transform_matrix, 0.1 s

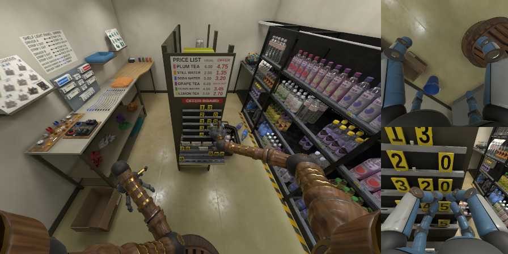R 933 -219 222, 96 -2 -26, -19 -73 -66, 27, tips 0 -19 174, 18 0 173, 6 27 177, -26 -7 176. L 445 354 99, 0 0 -100, 0 -100 0, 195, tips 0 110 179, 110 0 179, 0 -110 179, -110 0 179. Base. Head 0 43. Camera 120 -2 974, 73 0 -68, 0 -100 0
right matrix: 0.178 -0.194 0.965 0.933 -0.684 -0.730 -0.020 -0.219 0.708 -0.656 -0.263 0.222; gripper: 0.027; thumb: 0.000 -0.019 0.174; index: 0.018 0.000 0.173; middle: 0.006 0.027 0.177; ring: -0.026 -0.007 0.176
left matrix: 1.000 0.000 -0.002 0.445 0.000 -1.000 0.002 0.354 -0.002 -0.002 -1.000 0.099; gripper: 0.195; thumb: 0.000 0.110 0.179; index: 0.110 0.000 0.179; middle: 0.000 -0.110 0.179; ring: -0.110 0.000 0.179
base: 0.000 0.000 0.000
head: -0.001 0.749

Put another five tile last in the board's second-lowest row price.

right matrix: 0.179 -0.195 0.964 0.932 -0.684 -0.730 -0.021 -0.219 0.708 -0.656 -0.264 0.222; gripper: 0.012; middle: 0.000 0.017 0.172; ring: -0.017 0.000 0.173
left matrix: 1.000 0.000 -0.001 0.445 0.000 -1.000 0.001 0.354 -0.001 -0.001 -1.000 0.099
head: -0.002 0.750
